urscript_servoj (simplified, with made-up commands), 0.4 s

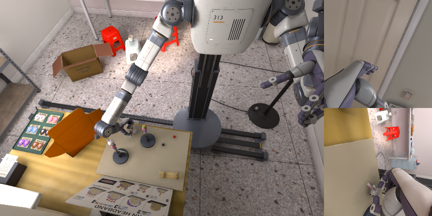R joints 19 32 6 45 39 -114 131, 364 -454 38, 11 63 -77, -98 -9 -20, 12, tips 18 28 107, 18 66 107, 6 44 74, -10 40 66, -21 39 59. L joints 59 16 -22 122 30 -89 84, 571 42 678, 42 -78 -46, -91 -34 -25, 96, tips 15 12 123, 21 -106 124, 4 -106 125, -13 -107 122, -28 -104 102. Torso joints 897. Base. Camera 833 -199 1032, -54 -8 -84, -7 100 -5
right: servoj([0.3325, 0.5599, 0.1125, 0.7776, 0.6855, -1.9814, 2.2867])
right: rq_move(224)
right: set_thumb([0.018, 0.028, 0.107])
right: set_index([0.018, 0.066, 0.107])
right: set_middle([0.006, 0.044, 0.074])
right: set_ring([-0.010, 0.040, 0.066])
right: set_little([-0.021, 0.039, 0.059])
left: servoj([1.0367, 0.2752, -0.3877, 2.1262, 0.5190, -1.5448, 1.4640])
left: rq_move(0)
left: set_thumb([0.015, 0.012, 0.123])
left: set_index([0.021, -0.106, 0.124])
left: set_middle([0.004, -0.106, 0.125])
left: set_ring([-0.013, -0.107, 0.122])
left: set_little([-0.028, -0.104, 0.102])
set_torso([0.897])
set_base([0.000, 0.000, 0.0000])

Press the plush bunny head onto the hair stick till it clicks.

right: servoj([0.3626, 0.5512, 0.0925, 0.6730, 0.6642, -1.9101, 2.2430])
right: rq_move(223)
right: set_index([0.018, 0.066, 0.108])
set_base([0.000, 0.000, -0.0002])
